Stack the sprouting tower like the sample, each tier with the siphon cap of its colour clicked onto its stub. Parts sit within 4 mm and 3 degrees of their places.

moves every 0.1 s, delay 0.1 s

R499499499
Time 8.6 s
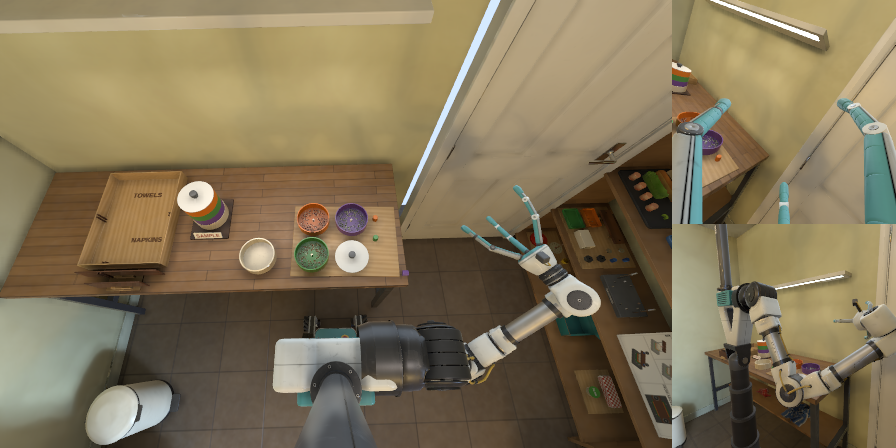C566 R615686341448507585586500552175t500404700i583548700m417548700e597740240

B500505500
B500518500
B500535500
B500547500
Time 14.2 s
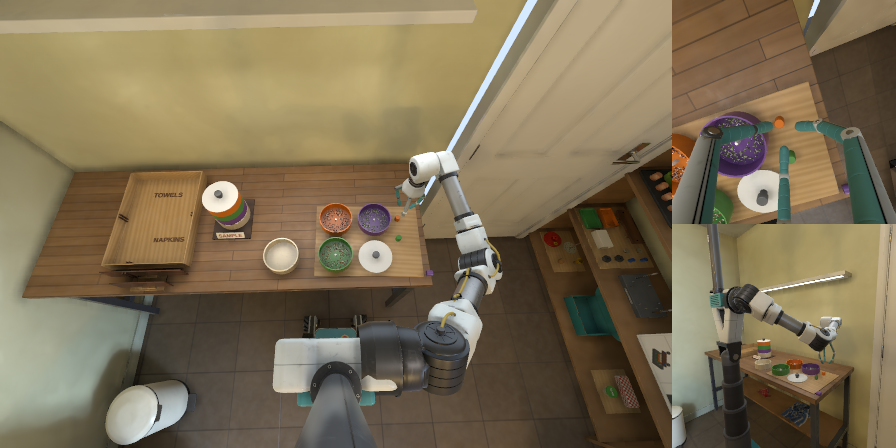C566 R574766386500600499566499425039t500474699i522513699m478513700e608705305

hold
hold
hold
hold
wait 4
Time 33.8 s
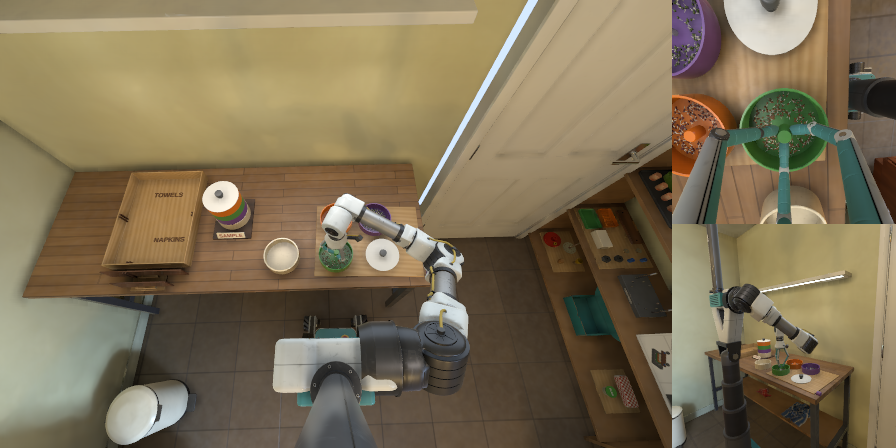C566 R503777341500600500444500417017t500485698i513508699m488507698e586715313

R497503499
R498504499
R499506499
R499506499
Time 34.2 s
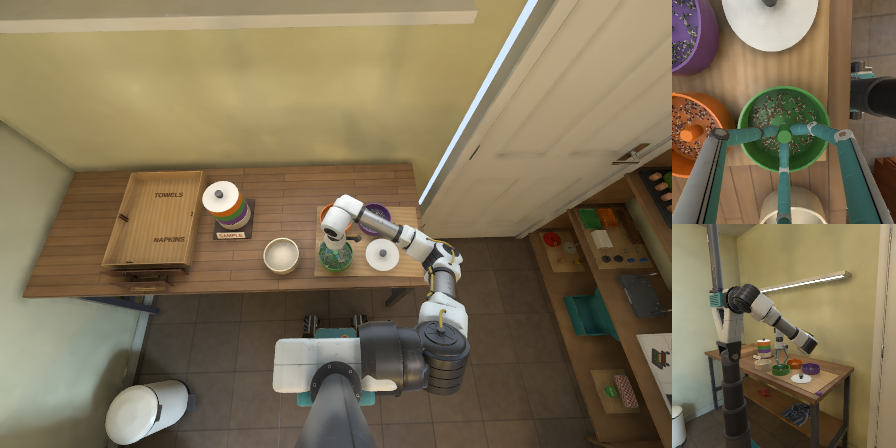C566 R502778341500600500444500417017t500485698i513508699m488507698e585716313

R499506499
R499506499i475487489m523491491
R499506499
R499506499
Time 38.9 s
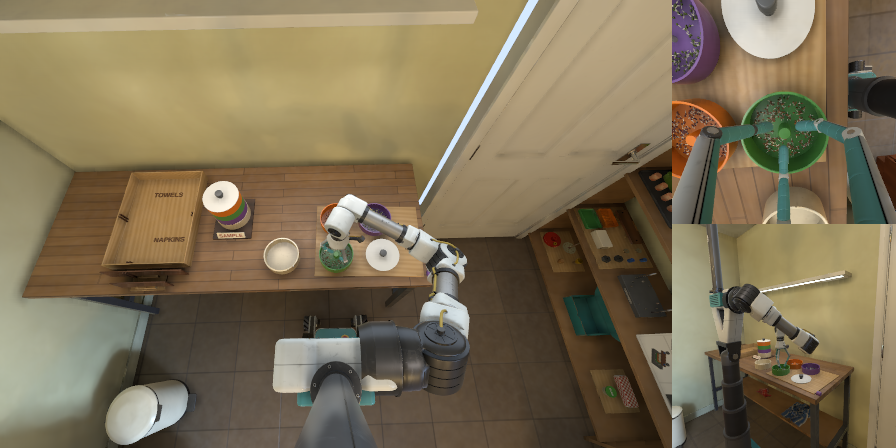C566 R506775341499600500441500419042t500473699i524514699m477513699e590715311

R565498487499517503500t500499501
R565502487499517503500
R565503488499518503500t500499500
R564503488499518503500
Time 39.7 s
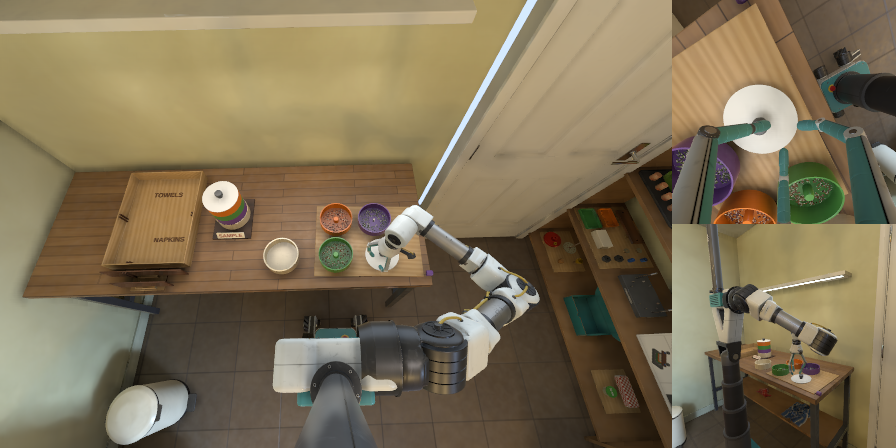C566 R549775333491600500414493450046t500470699i525515699m474514699e628702282

R565503488498517503500
R565503488498517503500
R564502488498517503500
R564502488498518503500
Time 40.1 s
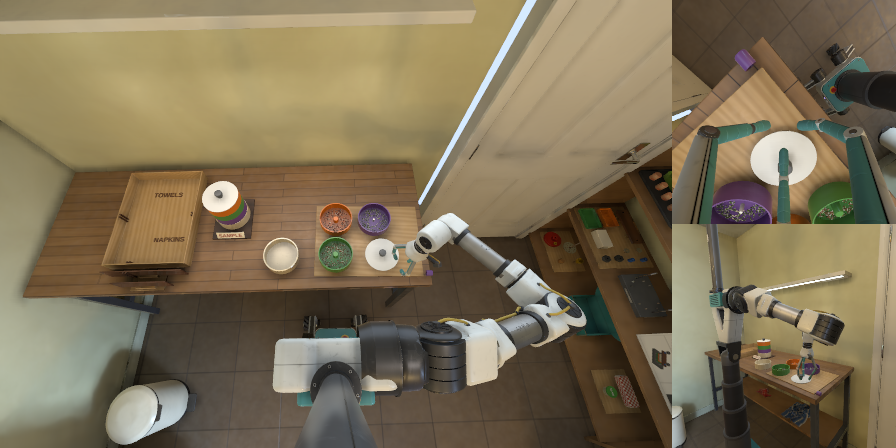C566 R572777329488599500406488469046t500470699i525515699m474514699e640686266

R562502488498517503500
R556502489498515502500
R547501491498513502500
R534500494498509501500
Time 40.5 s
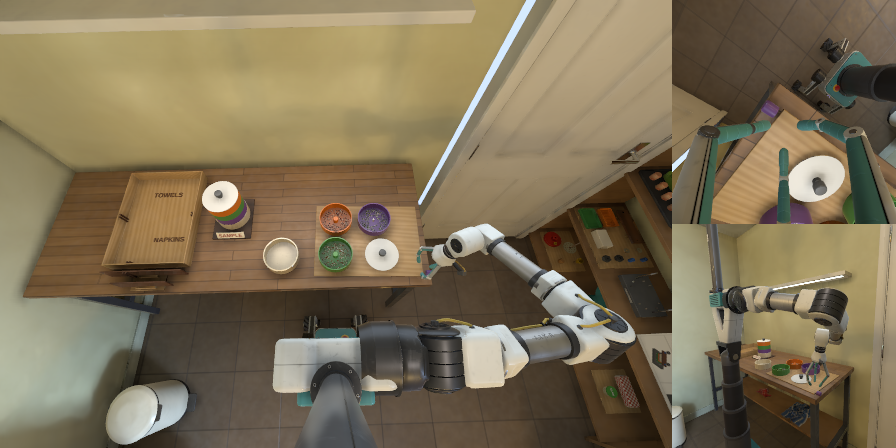C566 R593778326484599500402484489046t500470699i525515699m474514699e646667257

R522500495499506501500
hold
R503499498
R499499499
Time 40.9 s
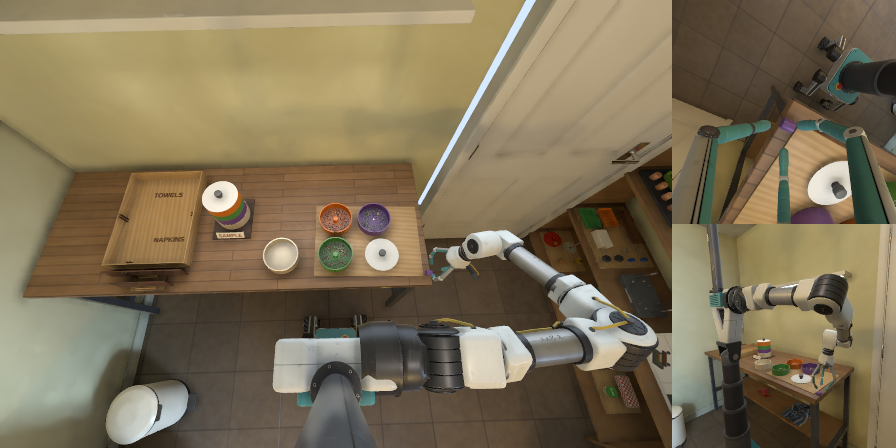C566 R603778324482598500402482498046t500470699i525515699m474514699e646660255

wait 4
R497502499500501500500
R496506498
R495513497500502500500
R494518496500502499500
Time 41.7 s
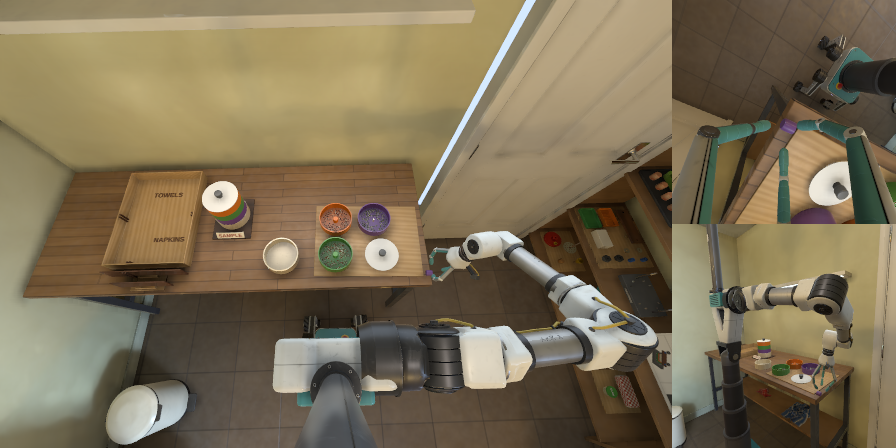C566 R603779324482598500402482499046t500470699i525515699m474514699e646660255

R494520497500502499500
R495519498
R496515499
R497511499
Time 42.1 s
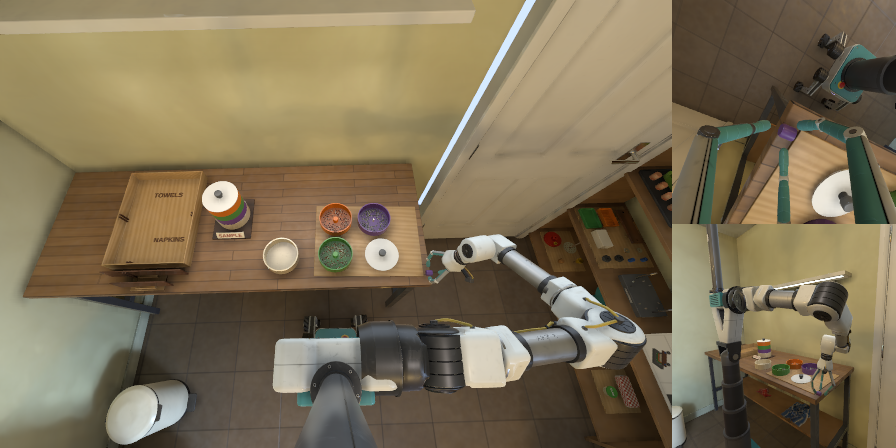C566 R601786323483599500401483501046t500470699i525515699m474514699e646666255

R497506499500500500500
hold
hold
hold
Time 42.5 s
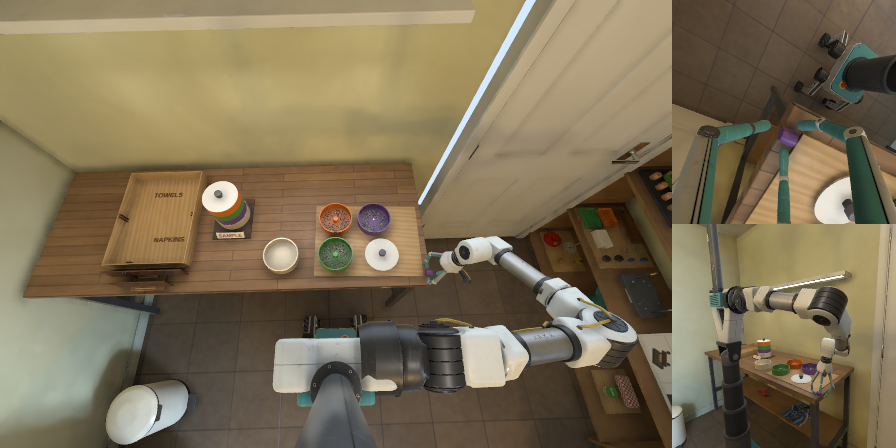C566 R601789323483599500401483501046t500470699i525515699m474514699e645669256

R499498499t500502500i499499500m503499500
Rt500504500i497498500m504498500
Rt500504500m504498500
Rt500504500i497498500m504498500
Rt500504500i497498500m504498500
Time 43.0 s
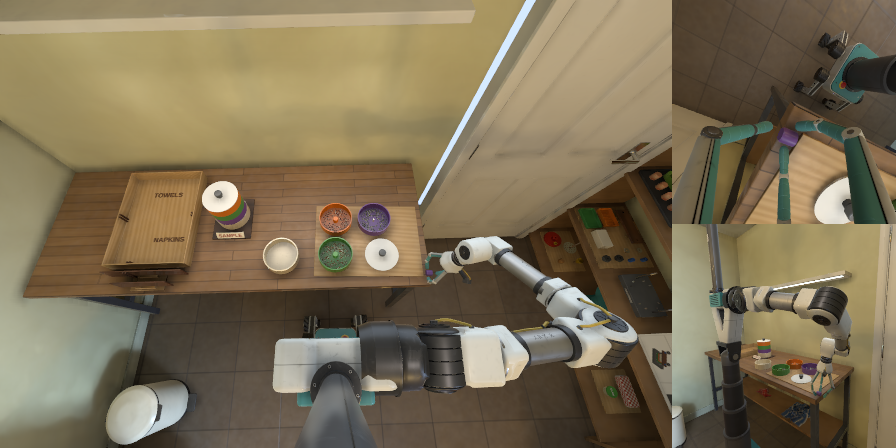C566 R601789323483599500401483501039t500474699i523513699m478513699e645669256

Rt500504500i497498500m504498500
Rt500504500i497498500m504498500
Rt500504500i497498500m504498500
Rt500504500i497498500m504497500
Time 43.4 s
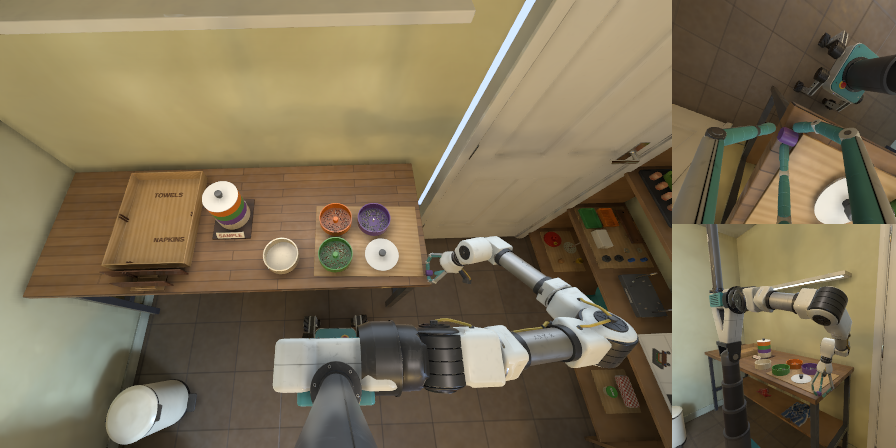C566 R601789323483599500401483501029t500479699i519511699m483510699e645668256

Rt500504500i497498500m504497500
Rt500504500i501501500m500499500
Rt500504500m500501499
Rt500504500i501501500m500501499
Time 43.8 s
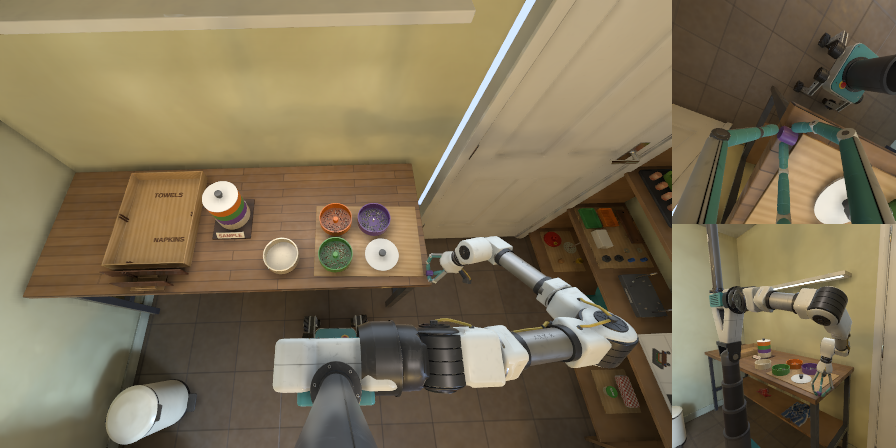C566 R601789323483599500401483501023t500484699i518510699m484508700e646668256

Rt500504500m500501500
Rt500504500i500501500
Rt500504500m499500500
Rt500504500
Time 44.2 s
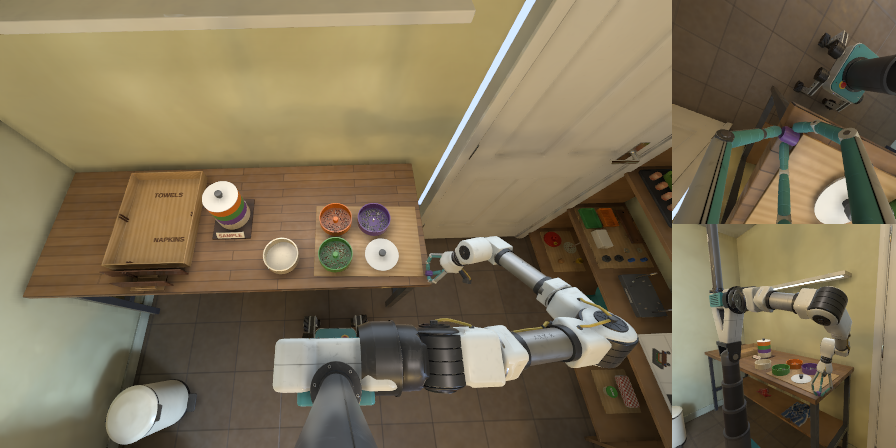C566 R601789323483599500401483501021t500489699i519511699m484509699e646668256

Rt500504500
Rt500504500
Rt500504500m500501500
Rt500501500i498499500m502499500
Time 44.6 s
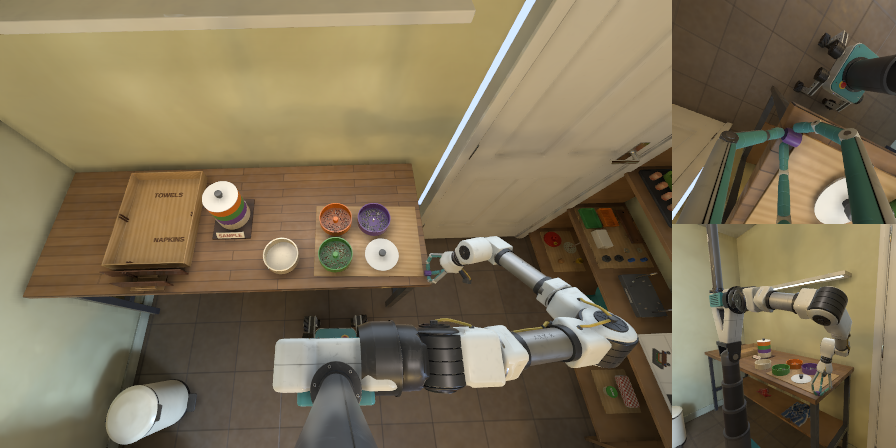C566 R601789323483599500401483501018t500494699i519512699m483509699e645668256

Rt500504498i493495498m508496498
Rt500502500i497498500m503498500
Rt500501500i499499500m501500500
Rt500504499i494497498m506497498
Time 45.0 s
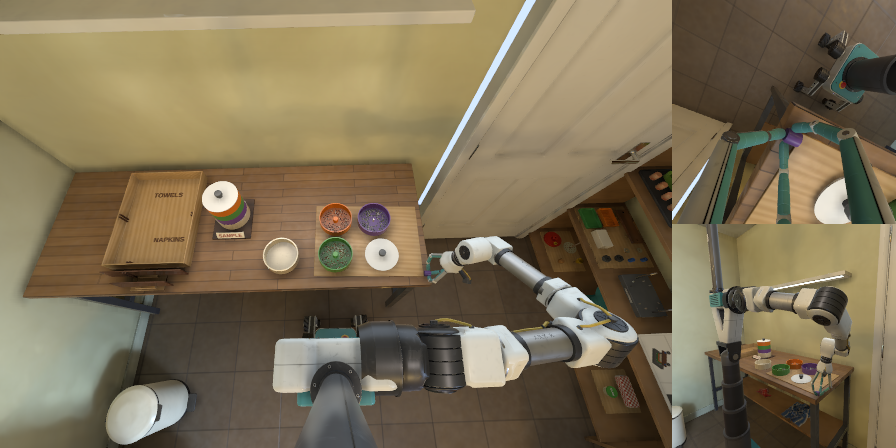C566 R601789323483599500401483501015t500496699i518510699m485508699e645668256

Rt500508497i488494496m512494496
Rt500510496i486493495m513492495
hold
hold
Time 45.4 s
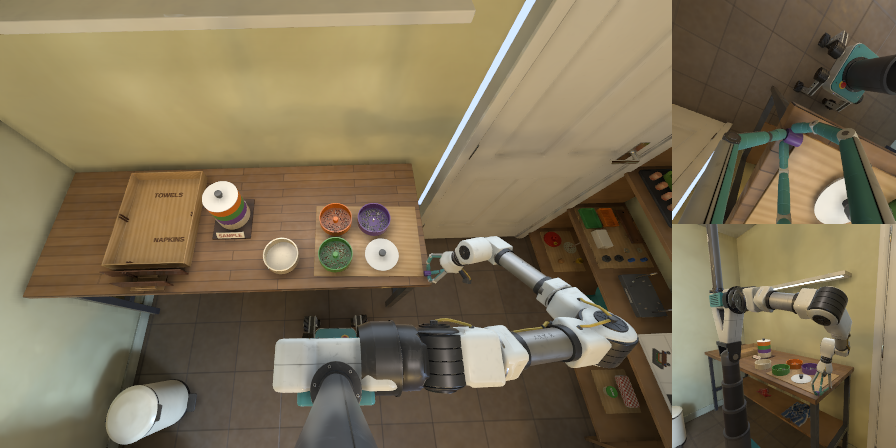C566 R601789323483599500401483501012t500498698i517510699m486508699e645668256

R499494499t500507497m513494495
R498488499
R497477501501498501500
R494471503502495502500
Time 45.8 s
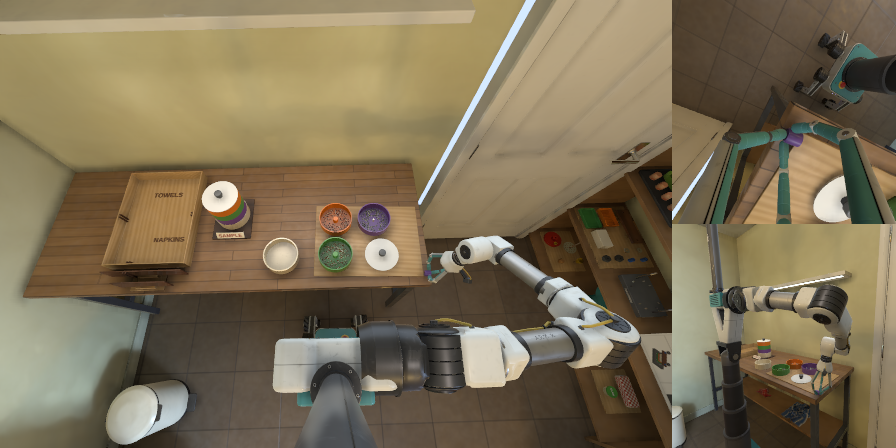C566 R601788323483599500401483501012t500498698i517510699m486508699e646667256

R489475507505490503500
R484483511508486504500
R480491514510483505500
R480493516511481506500i486495496
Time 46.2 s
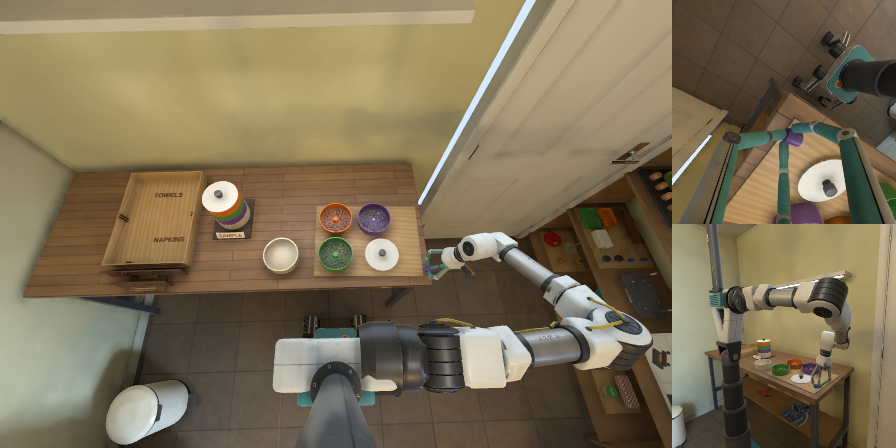C566 R597780326479598504403480488012t500498698i517509699m486508699e646662255

R479494515511481506500
R480494515512481505500
R482495515512482504500
R484495514513482504500
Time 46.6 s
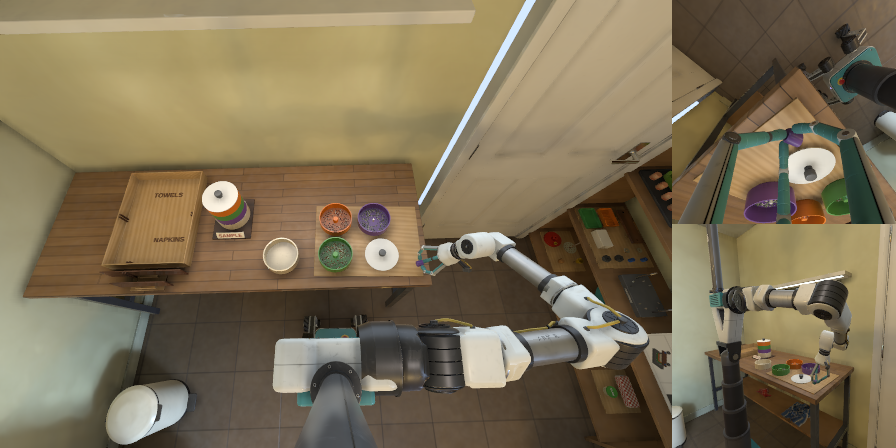C566 R590778332471595511410477463012t500498698i517510699m486508699e646664255

R488496514513482504500
R492497513514482504500
R495498512514482503500
R497499512514483503500
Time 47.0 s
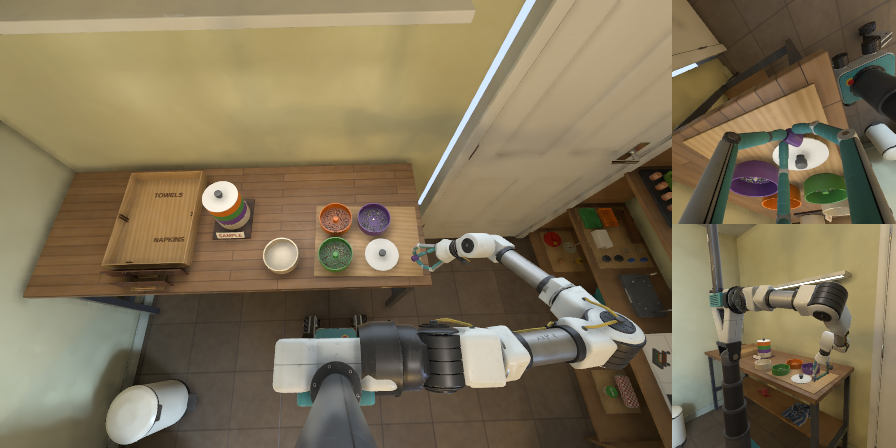C566 R586776338463591519422480441012t500498698i517510699m486507699e646665255

R497498512515483502500m514495495
R497498512515483502500
R497498512515483501500
R497499512516484501500
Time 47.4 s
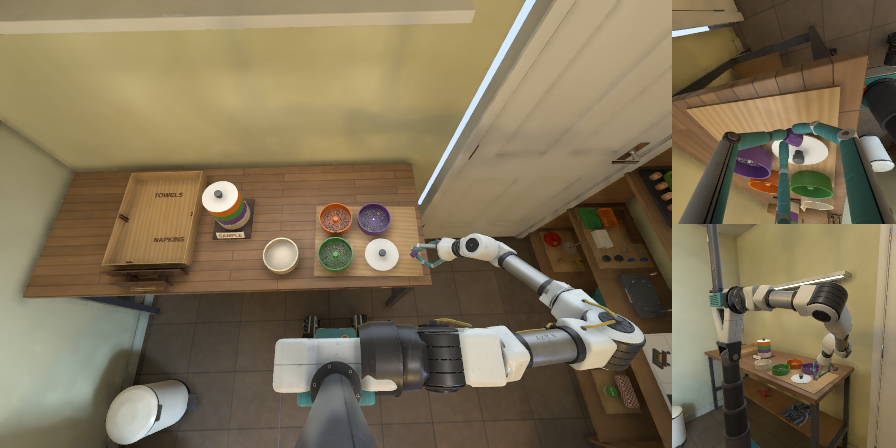C566 R585776343456586525437490423012t500498698i517510699m486508699e646666255

R497499512516484501500
R498499512517484501500
R498498513517484500500
R498499513517485500500
